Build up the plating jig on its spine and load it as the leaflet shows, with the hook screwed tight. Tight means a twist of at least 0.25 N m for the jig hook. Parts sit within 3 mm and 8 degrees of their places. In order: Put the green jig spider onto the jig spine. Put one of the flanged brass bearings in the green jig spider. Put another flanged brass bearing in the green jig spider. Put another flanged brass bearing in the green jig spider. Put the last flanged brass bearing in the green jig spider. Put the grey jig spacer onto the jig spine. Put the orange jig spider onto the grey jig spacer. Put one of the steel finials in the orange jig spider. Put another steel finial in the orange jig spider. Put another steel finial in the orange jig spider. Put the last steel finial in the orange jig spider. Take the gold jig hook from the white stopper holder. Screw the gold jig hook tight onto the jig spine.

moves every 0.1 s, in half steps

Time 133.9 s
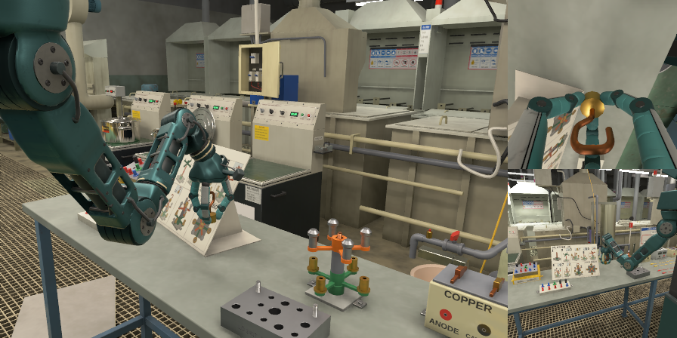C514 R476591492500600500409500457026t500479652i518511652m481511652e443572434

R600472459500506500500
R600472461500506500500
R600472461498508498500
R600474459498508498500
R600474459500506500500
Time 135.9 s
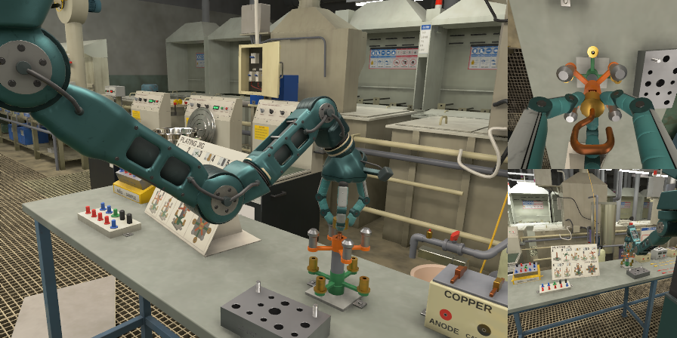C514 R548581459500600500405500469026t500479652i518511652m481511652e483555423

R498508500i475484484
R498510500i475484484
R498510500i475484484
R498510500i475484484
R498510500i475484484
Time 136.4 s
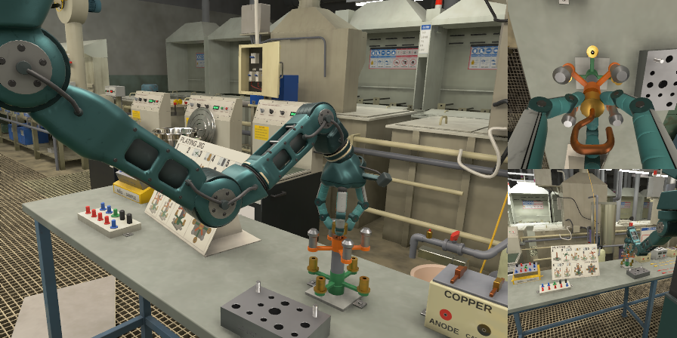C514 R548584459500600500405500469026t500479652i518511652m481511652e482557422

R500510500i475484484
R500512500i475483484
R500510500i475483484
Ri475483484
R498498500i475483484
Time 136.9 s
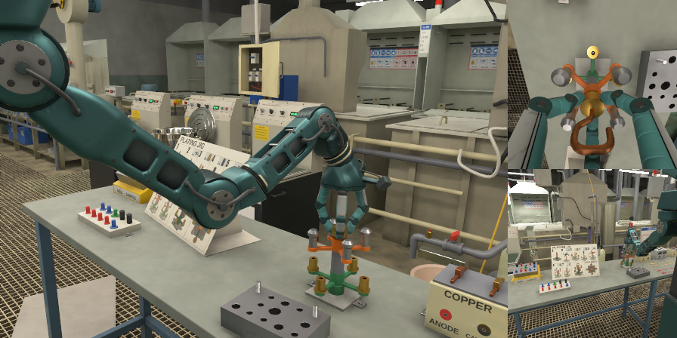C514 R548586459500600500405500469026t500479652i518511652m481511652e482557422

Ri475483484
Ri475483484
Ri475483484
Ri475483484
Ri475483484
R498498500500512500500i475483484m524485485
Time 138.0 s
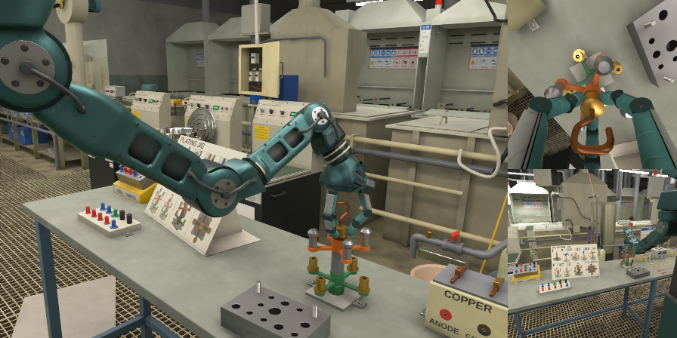C514 R548586459500600500404500527026t500479652i518510652m481511652e482553427

R498498500500586500500i476483484
R498498500498586500500i476483484
R498498500498584500500i476483484
R498498500500586500500i476483484
R498498500500572500500i476483484m524485485
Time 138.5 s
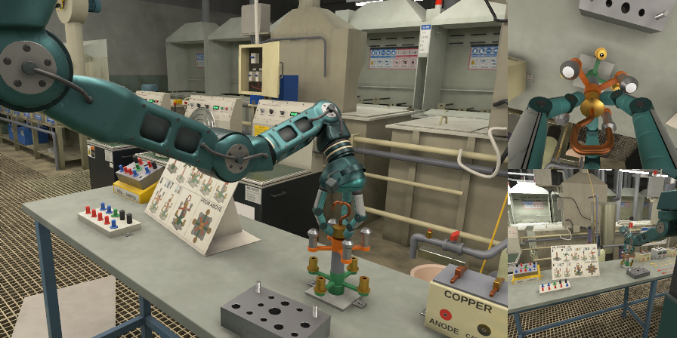C514 R548586459501600500451500587026t500479652i518510652m481511652e488538434

R498498500500540500500i476483484m524485485
Ri476483484m524485485
Ri476483484m524485485
R498498500500500502500i476483484m524485485
Ri476483484m524485485
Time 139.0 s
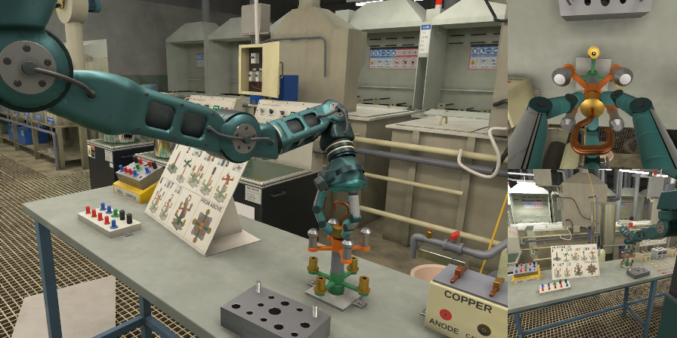C514 R548586459500600500467500594026t500479652i518510652m481511652e490531436

Ri476483484m524485485
Ri476483484m524485485
R498498500502492500500t500512495i485489492m515491492
R498498500502478500500t500502499i497498499m503498499
R498496502500456500500t500499500i501500500m499500500
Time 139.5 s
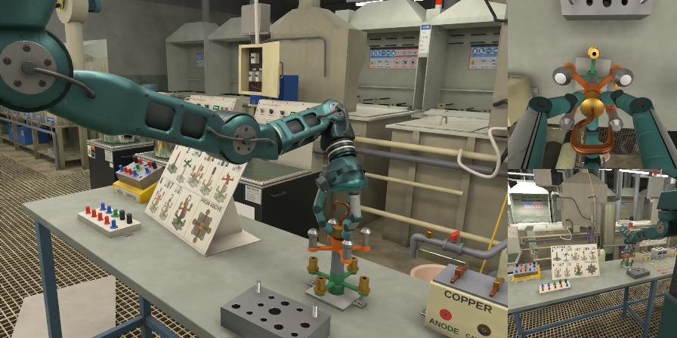C514 R548586459500600500461500592028t500478652i519511652m480511652e489533435

R498498502500432498500t500499500i501501500m499500500
R498498502500416498500t500499500i501501500m499501500
R498500500500408500500t500499500i502501500m498501500
R500500500500408500500t500498499i502501499m498501500
R502502500500408500500
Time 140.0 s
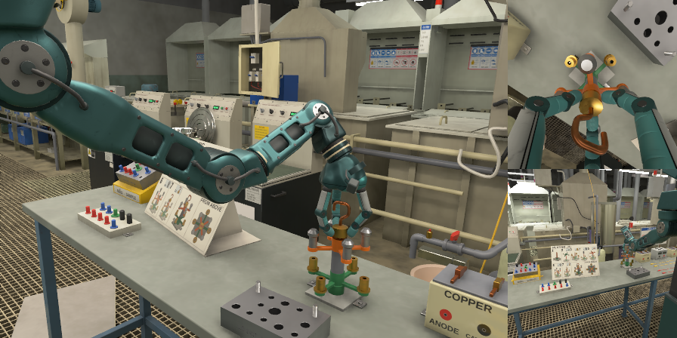C514 R548585459500600500410500543034t500474652i521512652m478513652e483550429

R500500500500408500500t500500499
R500500498500410500500i502501500m499501500
R500500498502430500500t500503501i497499501m503498500
R500500498502478500500
R500500500500532500500t500499500i499500500m501500500
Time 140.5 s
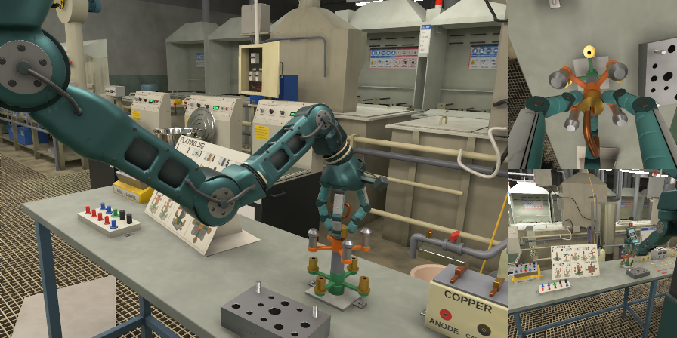C514 R548585459500600500402500483032t500475653i521512653m479512652e481557423

R498502502500578500500t500507497i491495495m509495496
R498500502500604500500t500515493i481489489m519489489
R500498502500614500500t500519491i477487486m523487486
R502498500498614500500t500518492i480489489m520489488
R502496500498610500500t500517492i482489489m518489489
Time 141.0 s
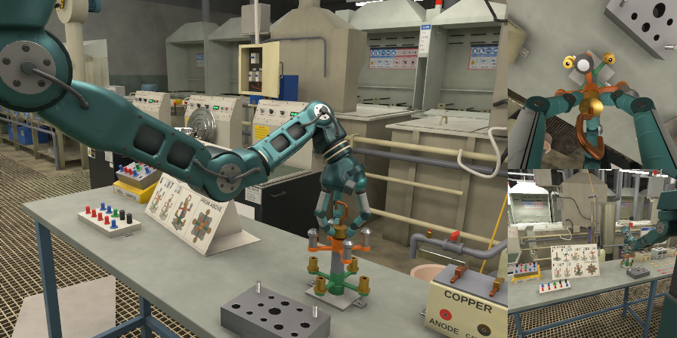C514 R548586460500600501423499564026t500476651i518510651m483510651e484546431

R500496498498594500500t500512495i487492493m513492493
R500496498498540500500t500503498i496498498m504498498
R498496498500482500500t500499500i501500500m499500500
R498498498500430500500t500499500
R498498498500400500500t500499500i501500500m499500500
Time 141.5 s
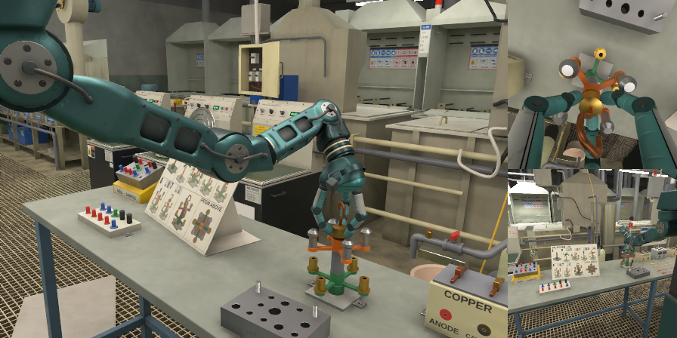C514 R548586460500600500435500576030t500474652i520511651m481511651e486542433

R500500498500388500500
R500500498500386500500
R500502498500384500500
R500500498502398498500t500501501i502501501m498501501
R502500500502454498500t500503501i502501501
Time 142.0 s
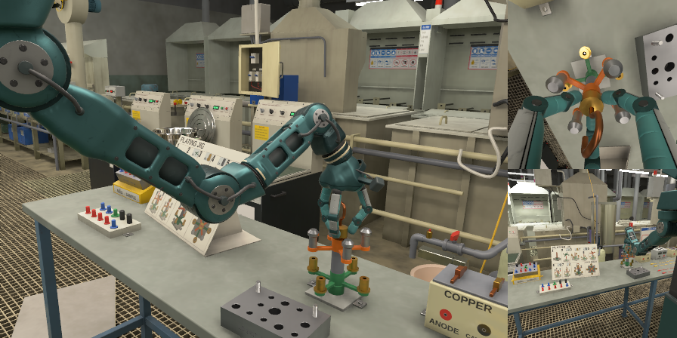C514 R548585459500600500401500486032t500474652i521512652m480511651e481557424

R500500500502516500500
R498502502500570502500t500504498i494496498m506496498
R498502502500600502500t500513494i483490492m518490492
R500500502500614500500t500520489i474485484m526485484
R500498500498616500500t500519491i477487486m522487486
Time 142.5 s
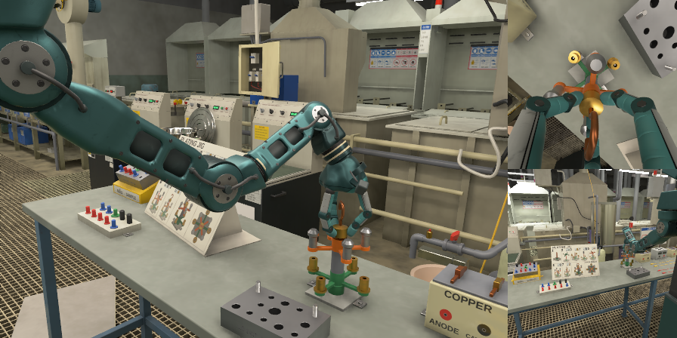C514 R548586460499600501410499543026t500477651i518510651m483510651e483551429

R500496500498612500500t500517492i480488488m519489488
R500496500498600500500t500513495i485491492m515491492
R500496498498552500500t500505498i494497497m506497497
R498496498500494500500t500499500i501500500m499500500
R498498498500438500500
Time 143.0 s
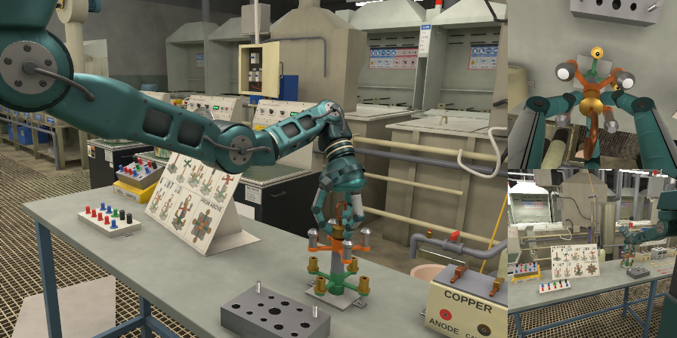C514 R548586460500600500449500586028t500475652i519511651m482511651e488538434

R498498498500404500500t500499500i501501500m499501500
R500500498500388500500
R500500500500386500500t500500499
R500502500500384500500m501499499
R500500498502392498500t500501501i500500501m500500501
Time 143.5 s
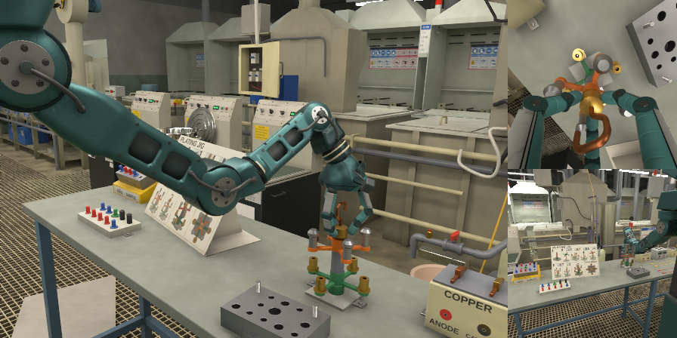C514 R547586460499600499400499508032t500474651i521512651m480511651e482555426

R502500498502442498500t500502500i497498499m503498499
R500500498500504500500t500513495i483490492m516491492
R500502502500560500500t500522489i472484483m528484482
R500500502500596500500t500516493i480489489m521488488
R500498500500612500500
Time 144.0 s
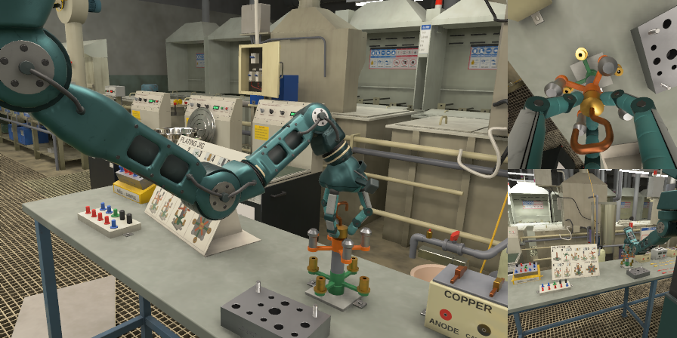C514 R548586460500600500402500519026t500477651i518511651m482510651e482554427

R498498500500616500500t500516493i479488488m521488488
R498498500500610500500t500517492i477487486m523487486
R498498500498604500500i478487487m522487487
R498498500498566500500t500508497i489494495m511494495
R498498500498510500500t500499500i500500501m500500501
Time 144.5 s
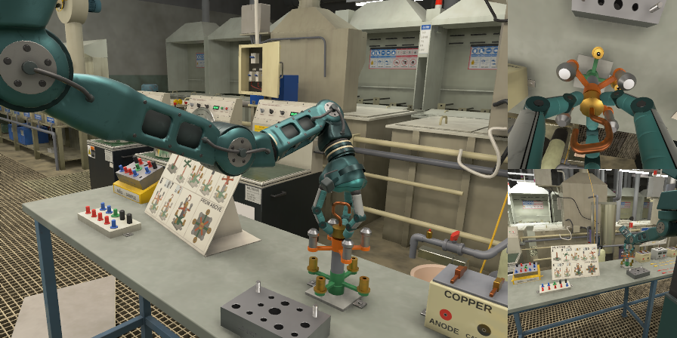C514 R548586460500600500454500589027t500477651i518511651m482510651e488537435

R498498500500452500500i501501500m499500500
R498500500500412500500t500499500
R498502498500392500500i500500499m500500499
R500500498500386500500
R500500498500384500500
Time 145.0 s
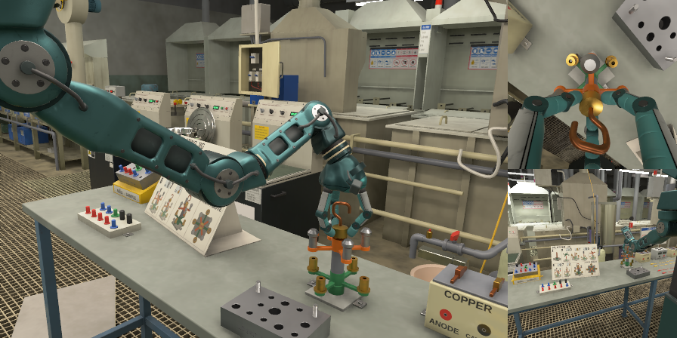C514 R548586459500600500406500534031t500474652i520512651m480511651e482552428

R500500500500386500500t500498500i502501501m498501501
R500500498500424498500t500504499i495497498m505497498
R502500498502486498500t500515494i481489490m519489490
R500500500502546500500t500525488i469482480m530483480
R500500502500588502500t500518492i476486486m523487486
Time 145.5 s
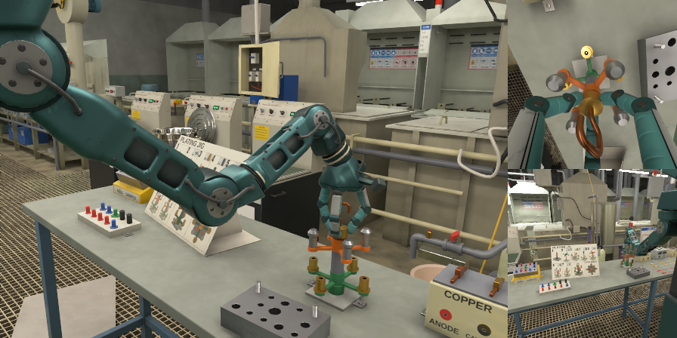C514 R547586459500600500400500496026t500477651i518510650m483510650e481556424

R502498502500608502500t500517493i479488488m521488488
R502498500500614500500t500518492i478487487m522487487
R500498500498612500500t500519491i476486485m523486485
R500498500498606500500
R500498498498586500500t500518492i478487487m522487486
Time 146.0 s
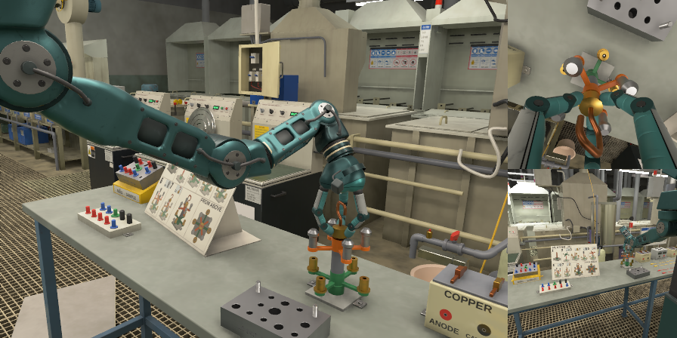C514 R548586460500600500441500581026t500477651i518510651m483510651e486541433

R500498498500548500500t500517492i479488487m521487487
R498498498500516500500
hold
Rt500516492i480488488m520488487
R498498498500494502500t500510496i487493494m513492493
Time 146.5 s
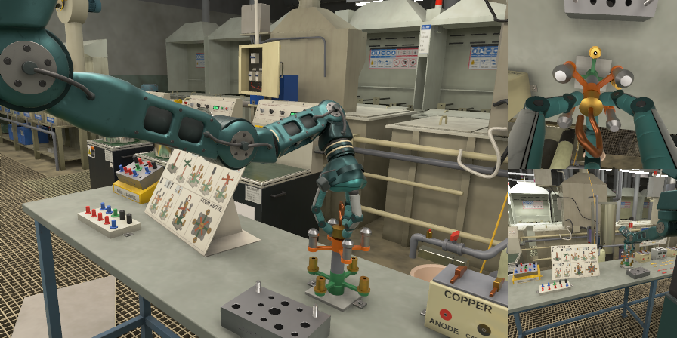C514 R548586460501600500460500591026t500477651i518510651m483510651e489535435

R499498496500478500500t500502499i498499499m502499499
R501498496500454500500t500499500i501500500m499500500
R500498498500420500500t500499500i501500500m499500500
R500498498500394500500t500499500
R500500498500384500500
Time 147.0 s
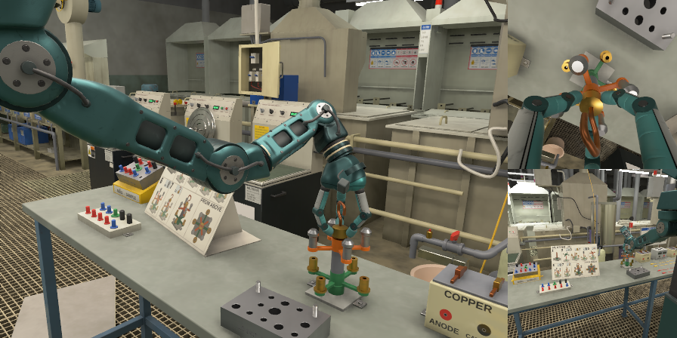C514 R548585460500600500419500558031t500474651i520512651m481511651e484547431

R500500498500386500500
R500500498502386500500t500501500i499499499
R500500498502408498500t500502501i502501501m498501501
R500500500502466498500
R500500500502528500500t500506498i491495497m509495496
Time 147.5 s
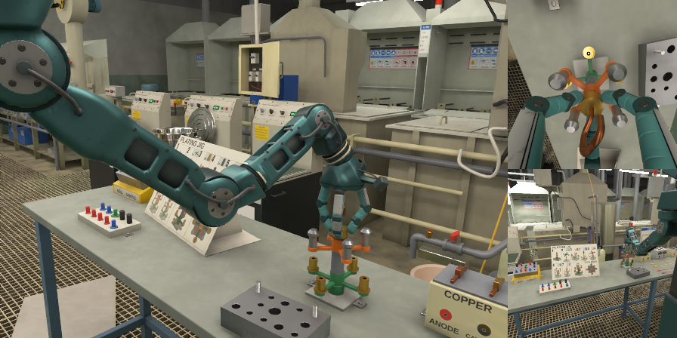C514 R548585459500600500401500483033t500475652i521512652m479512652e481557423

R500502502500576500500t500514493i479488489m521488489
R500500502500604500500t500512494i483490491m518490491
R500498502500614500500t500511495m518490491
R500498502500614500500t500513494i483490490m519489489
R500498502498608500500t500514493i481489489m520488488
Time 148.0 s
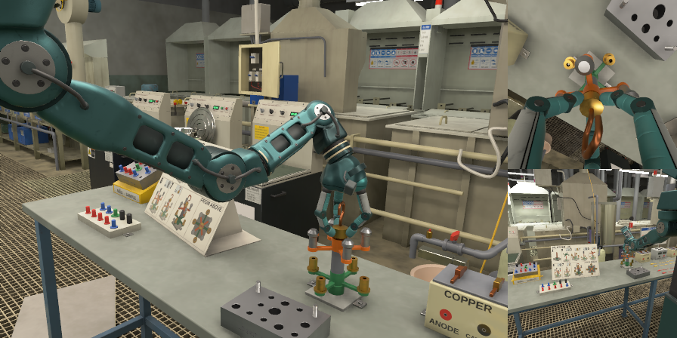C514 R548586459500600501423499564027t500477651i518510651m481511651e484546431

R502498502498594500500t500511495i485491492m516490491
R500498500498544500500t500504499i495497498m506497498
R500498500500488500500t500499500i501500500m499500500
R500498500500436500500t500499500i501501500m499501500
R500498500500402500500t500499500
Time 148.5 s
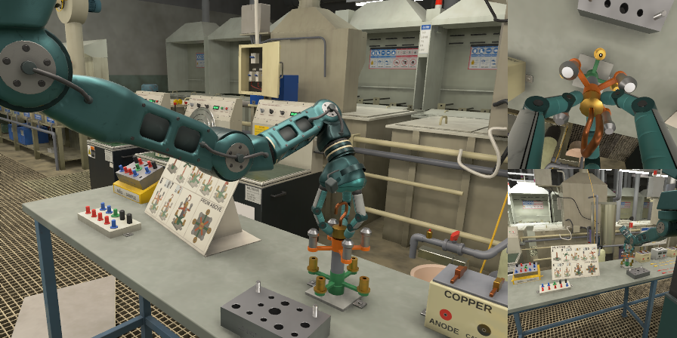C514 R548586459500600500437500578031t500475651i520511651m480512651e486542433

R500500500500386500500
R500500498500384500500
R500500498500386500500
R500500498500396498500t500498501i502501501m500500501
R500500500500448498500t500504499i495497498m505497498
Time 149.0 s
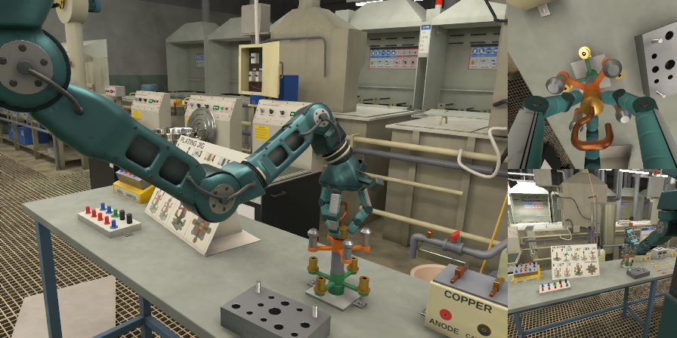C514 R548585459500600500401500488032t500474652i521512652m479512651e481556424

R500500498500510500500t500515494i482489491m518490491
R500502500500564502500t500524488i470483481m529483481
R500500500500598500500t500517492i478487487m523487486
R500498500500614500500t500515493i481489489m520488489
R500498500500616500500t500516493i480488488m521488488
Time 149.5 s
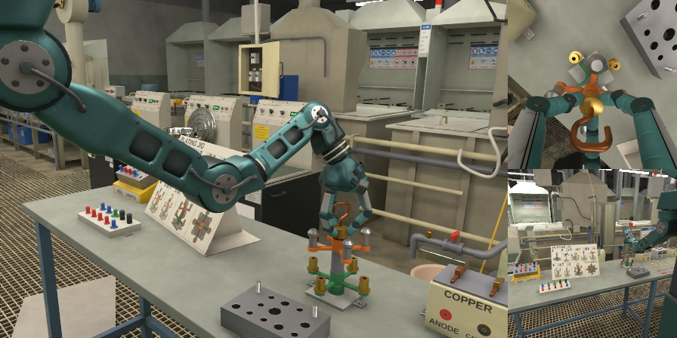C514 R548586459500600501409499542026t500477651i518510651m482511651e483551429

R500498500498610500500t500517492i478488487m523487486
R500498500498600500500t500516493i480488488m521488488
R500498498498560500500t500507497i490495495m510494495
R500498498500504500500t500499500i500500501m500500501
R500498498500448500500i501500500m499500500
